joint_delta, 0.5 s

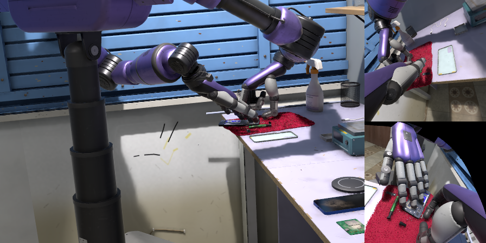R joints 53 36 -63 74 97 -92 -84, 642 -313 10, -18 -10 -98, -47 88 0, 1, tips 29 62 196, 31 103 198, 11 76 130, -17 70 116, -37 68 104. L joints 38 -13 -91 94 3 -101 82, 386 -294 5, -6 2 -100, -98 20 6, 52, tips 97 -182 130, 47 -251 169, 8 -268 178, -31 -254 171, -70 -215 149. Torso joints 536. Camera -1068 -1310 526, 75 62 -25, 62 -78 -7

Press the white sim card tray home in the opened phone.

R497504501507501501502501t500499500i500500500m500501500r500500500l500500500 L497499513493519499494497t501499500m499506507r500501500l499500500
